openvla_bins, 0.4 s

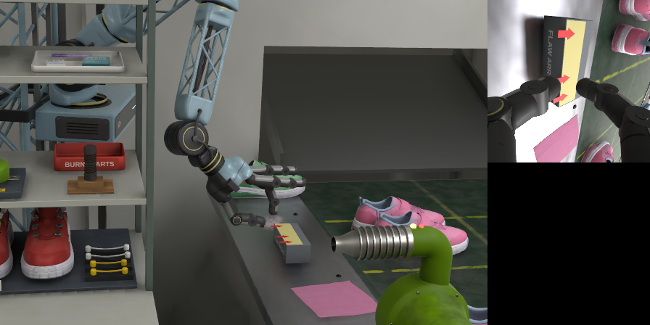R 50 123 1968, 66 64 39, 71 -70 -3, 16, tips 0 -21 175, 30 124 157, 0 18 178, -30 116 164. Base. Camera 802, 4 -95 -30

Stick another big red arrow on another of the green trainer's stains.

128 138 119 130 139 125 28 128 128 128 128 128 128 128 128 128 128 128 128 128 128 128
